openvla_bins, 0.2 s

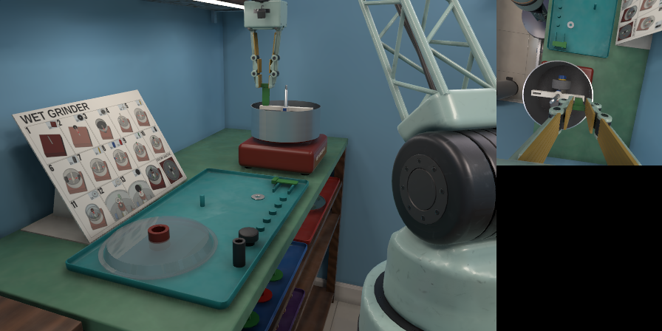R 56 -280 1282, 0 95 31, -94 -11 34, 31. Base. Camera 408, 0 -95 -31

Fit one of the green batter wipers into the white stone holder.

128 133 129 128 128 128 42 128 128 128
